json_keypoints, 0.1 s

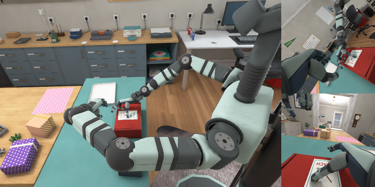R 614 101 88, -8 71 -70, 93 30 20, 81, tips 17 -12 103, 20 89 104, 5 90 105, -8 34 56. L 597 225 217, 12 -43 -90, -24 86 -44, 44, tips 12 -11 104, 17 -68 105, 3 -68 105, -10 -68 102. Base. Camera 66 605 788, 48 -63 -60, -81 -59 -4
{"right": {"points": [623.1, 15.6, 171.8, 566.8, 86.1, 78.0, 660.7, 116.0, 98.0], "thumb": [16.7, -11.7, 102.8], "index": [20.1, 88.8, 104.4], "middle": [5.5, 89.7, 105.4], "ring": [-8.2, 34.2, 55.9]}, "left": {"points": [583.0, 276.5, 324.5, 589.8, 253.2, 202.7, 605.1, 197.4, 231.2], "thumb": [12.3, -11.0, 103.8], "index": [17.2, -68.3, 104.9], "middle": [3.0, -67.9, 105.0], "ring": [-10.1, -68.1, 101.9]}, "base": [0.0, 0.0, 0.000]}

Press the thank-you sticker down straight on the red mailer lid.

{"right": {"points": [626.9, 17.6, 187.9, 570.8, 87.9, 93.8, 664.8, 117.7, 113.9], "thumb": [12.0, -9.9, 103.7], "index": [20.2, 88.7, 104.5], "middle": [5.5, 89.8, 105.4], "ring": [-8.2, 33.6, 55.6]}, "left": {"points": [582.8, 274.0, 325.0, 589.6, 250.8, 203.1, 604.8, 195.1, 231.6], "thumb": [12.4, -11.3, 103.8], "index": [17.2, -68.5, 105.0], "middle": [3.0, -67.3, 105.0], "ring": [-10.0, -67.7, 101.9]}, "base": [0.1, 0.1, 0.000]}
